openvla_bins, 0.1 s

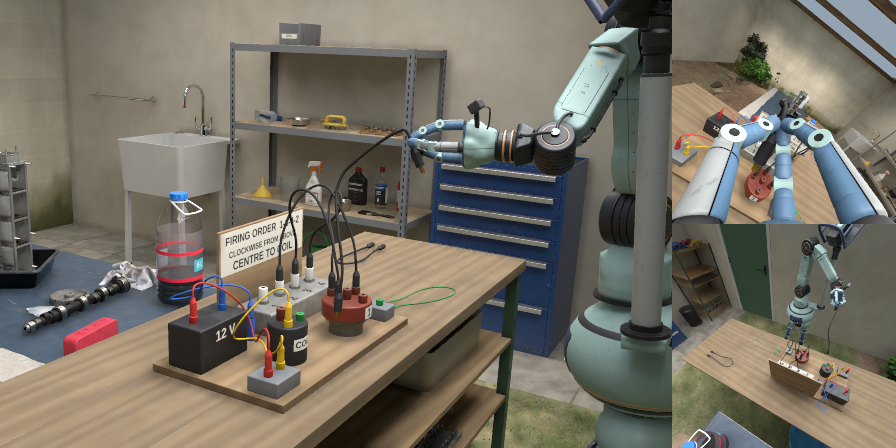R 155 -157 1379, -94 -9 32, 34 -27 90, 0, tips 0 -14 148, 4 1 148, -5 2 149. Base. Camera 1491, 3 -97 -24

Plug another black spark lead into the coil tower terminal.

128 128 128 128 128 128 41 128 128 128 128 128 128 128 128 128 128 138 128
